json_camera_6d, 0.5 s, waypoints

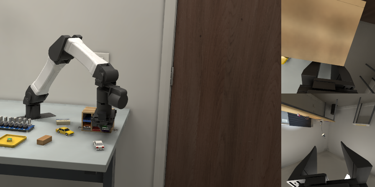R -743 103 1189, 65 38 -65, 62 21 75, 75. L -140 138 1641, -5 90 42, 100 8 -6, 29. Camera 515, 5 -98 -21
{"right": {"position": [-0.743, 0.103, 1.189], "rotation": [-0.426, 0.899, 0.100, 0.624, 0.212, 0.752], "gripper": 0.075}, "left": {"position": [-0.140, 0.138, 1.641], "rotation": [0.084, -0.418, 0.905, 0.995, 0.080, -0.056], "gripper": 0.029}}

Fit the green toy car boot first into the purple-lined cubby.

{"right": {"position": [-0.743, 0.103, 1.189], "rotation": [-0.426, 0.899, 0.100, 0.625, 0.213, 0.752], "gripper": 0.075}, "left": {"position": [-0.139, 0.136, 1.635], "rotation": [0.085, -0.487, 0.869, 0.996, 0.073, -0.056], "gripper": 0.044}}
